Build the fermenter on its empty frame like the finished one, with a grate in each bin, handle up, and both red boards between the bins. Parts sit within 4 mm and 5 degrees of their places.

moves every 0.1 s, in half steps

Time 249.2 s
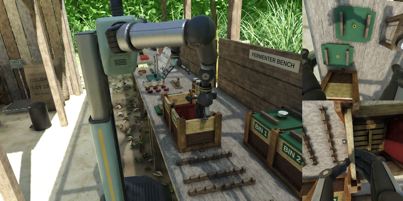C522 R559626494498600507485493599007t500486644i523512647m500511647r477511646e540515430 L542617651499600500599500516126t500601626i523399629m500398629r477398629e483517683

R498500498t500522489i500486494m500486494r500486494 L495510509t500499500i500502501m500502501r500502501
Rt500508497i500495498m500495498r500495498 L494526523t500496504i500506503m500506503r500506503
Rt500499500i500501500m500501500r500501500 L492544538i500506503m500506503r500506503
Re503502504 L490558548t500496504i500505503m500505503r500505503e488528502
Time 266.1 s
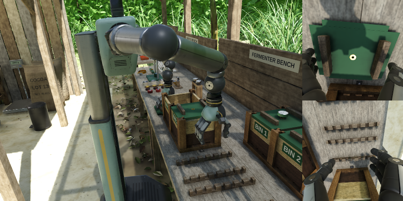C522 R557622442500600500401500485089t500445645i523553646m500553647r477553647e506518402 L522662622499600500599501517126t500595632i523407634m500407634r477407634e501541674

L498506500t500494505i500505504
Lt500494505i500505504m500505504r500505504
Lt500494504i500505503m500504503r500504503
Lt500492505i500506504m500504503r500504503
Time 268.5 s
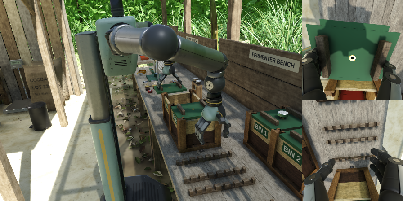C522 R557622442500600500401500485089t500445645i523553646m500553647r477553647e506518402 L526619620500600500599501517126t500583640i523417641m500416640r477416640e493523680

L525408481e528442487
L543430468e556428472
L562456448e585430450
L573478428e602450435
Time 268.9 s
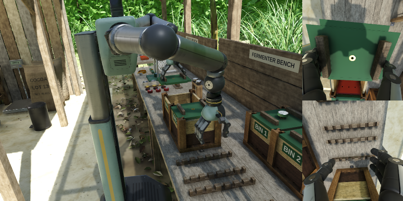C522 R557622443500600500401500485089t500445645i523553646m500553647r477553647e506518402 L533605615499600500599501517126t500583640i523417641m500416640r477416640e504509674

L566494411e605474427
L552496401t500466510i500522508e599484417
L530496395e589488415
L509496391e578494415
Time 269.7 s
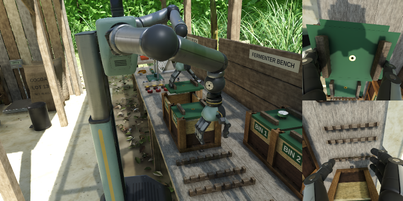C522 R557622442500600500401500485089t500445645i523553646m500553647r477553647e506518402 L545605573500600501599500517126t500583640i523417641m500416640r477416640e539501635

L478534455e528524450
L489532484e514524477
L494518499e505516495
L496504503e502508498
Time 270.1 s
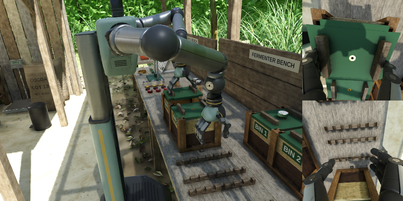C522 R557622442500600500401500485089t500445645i523553646m500553647r477553647e506518402 L541612564500600501599500517126t500583640i523417641m500416640r477416640e543506628

Lt500467510i500523508
L498498500
hold
hold
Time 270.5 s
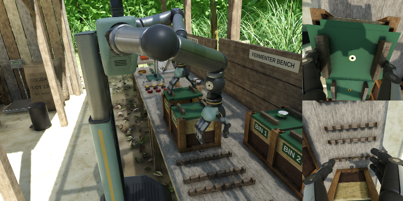C522 R557622442500600500401500485089t500445645i523553646m500553647r477553647e506518402 L541612564500600500599500517126t500583640i523417641m500417641r477416641e543506628

hold
hold
hold
L496496503
hold
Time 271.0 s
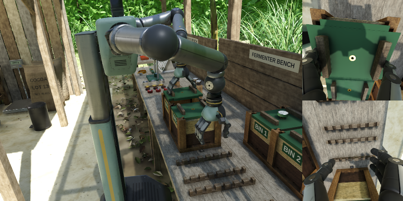C522 R557622442500600500401500485089t500445645i523553646m500553647r477553647e506518402 L541612564500600500599500517126t500583640i523417641m500417641r477416641e543506628

L496496503
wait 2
L500504500
L500510498
L500514498
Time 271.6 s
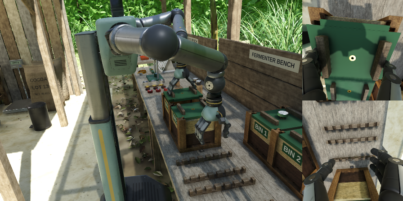C522 R557622442500600500401500485089t500445645i523553646m500553647r477553647e506518402 L541614564500600500599500517126t500583640i523417641m500417641r477416641e543507627

L500514500t500468510i500524509
L498516502
L496516503
L498516502
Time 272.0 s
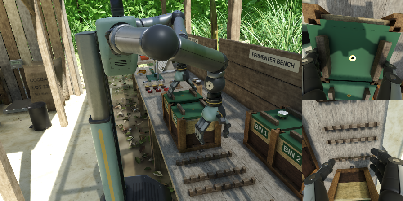C522 R557622442500600500401500485089t500445645i523553646m500553647r477553647e506518402 L541618563500600501599500517126t500584640i523417641m500417641r477417641e544510627

L498514500
hold
hold
L498498502
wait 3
Lt500484507i500512505m500508504r500508504
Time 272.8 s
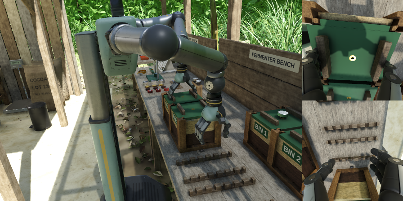C522 R557622442500600500401500485089t500445645i523553646m500553647r477553647e506518402 L541620563500600500599500517126t500584640i523417641m500417641r477417641e544512626

Lt500501500i500500501m500500501r500500501
Li500499500m500499500r500499500
Lt500500499i500499499m500499499r500500499
Lt500499500r500500499
L496496503t500500499i500499499m500499499r500499499
L496486503t500504497i500495496m500495496r500494496
L498474502t500509493i500492494m500491494r500491494
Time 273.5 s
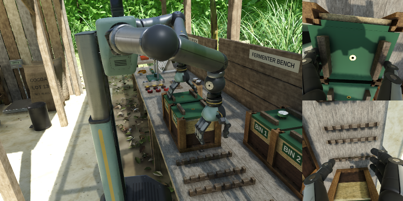C522 R557622442500600500401500485089t500445645i523553646m500553647r477553647e506518402 L541619563500600501599500517126t500587638i523414639m500414639r477414639e544511627

L498462500t500507495i500494495m500493495r500493495e495468497
L498456500t500504497i500497498m500496497r500497497e493466497
L496462503m500500499r500501500
L496472503500500500500m500501501
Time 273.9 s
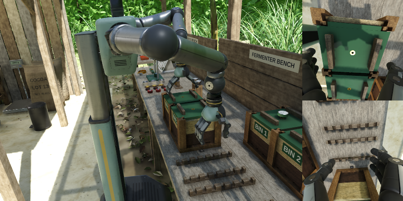C522 R557622442500600500401500485089t500445645i523553646m500553647r477553647e506518402 L541611563500600501599500517126t500593633i523408635m500408634r477408634e543505627

L498484502m500501501
hold
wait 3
Lt500499501m500501501r500499500
Lt500495504i500497499m500505504r500498500
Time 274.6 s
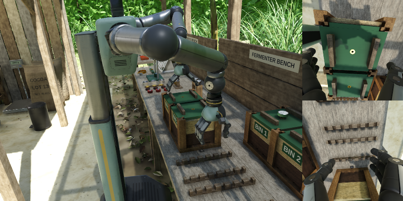C522 R557622442500600500401500485089t500445645i523553646m500553647r477553647e506518402 L541609563500600501599500517126t500593633i523409635m500409635r477409635e542503628

Lt500489508i500496499m500511508r500496499
Lt500485510i500490495m500515509r500490495
Lt500486509m500513508
Li500495496m500509505r500495497
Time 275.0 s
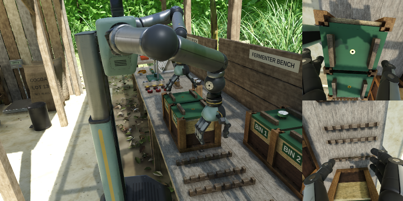C522 R557622442500600500401500485089t500445645i523553646m500553647r477553647e506518402 L541609563500600501599500517126t500581642i523399630m500422644r477399630e542503628

Lr500499499
Li500498498
Li500498498
L499496508500498500500t500496500i500496497m500504500
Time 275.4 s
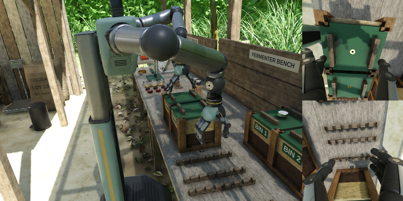C522 R557622442500600500401500485089t500445645i523553646m500553647r477553647e506518402 L541609563500600501599500517126t500576645i523401632m500426647r477400632e542503628

L505494517500492500500t500493500m500507500
L513494540500484500500t500490500m500510500r500497497
L526496568500480500500t500489500m500510500
L534496589500476498500t500490500m500511500
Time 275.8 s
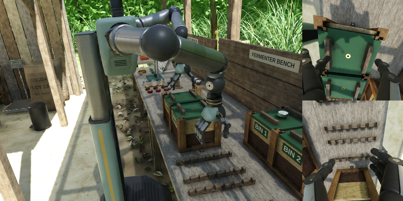C522 R557622442500600500401500485089t500445645i523553646m500553647r477553647e506518402 L545608571500600501596500527112t500566646i523398629m500436647r477401632e539503636

L538498599500472498500t500492500m500511500e454500575
L540498601500468500500t500494500m500511500e452500572
L540498599500468500500t500495499m500511500e451506568
L540498599500468500500t500494499m500511500e453506557
